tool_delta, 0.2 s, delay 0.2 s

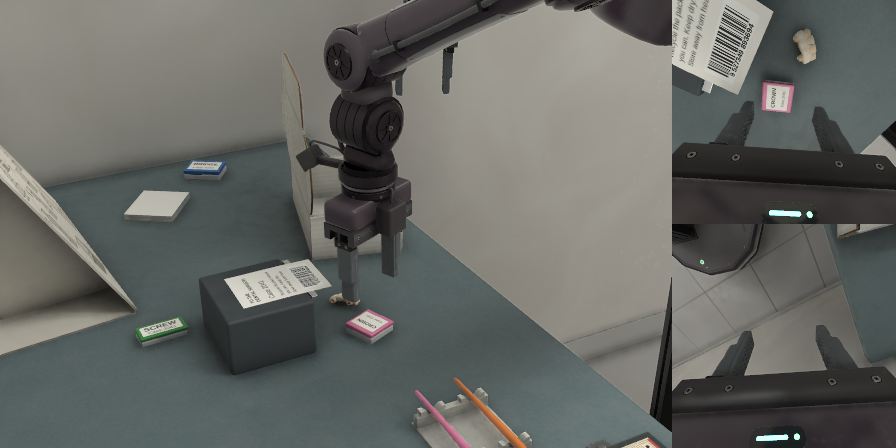R 136 463 1442, -1 100 0, -100 -1 -3, 70. L 26 542 925, 1 100 1, 67 -1 75, 66. Base. Camera 614, -1 45 89, 100 3 0

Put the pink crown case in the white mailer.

R491490496501499483500 L497492517501500505500 B500500500
